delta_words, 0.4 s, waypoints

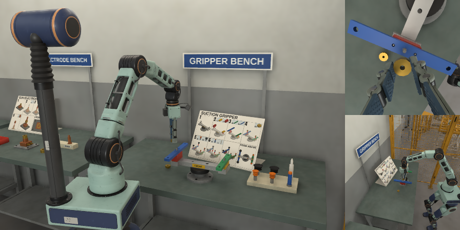R -9 527 1547, 0 100 3, 23 2 -97, 29. Base. Camera 1581, -1 25 97, 100 3 0

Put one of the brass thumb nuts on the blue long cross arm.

R down 9 ccw 16 close 9 B501500500
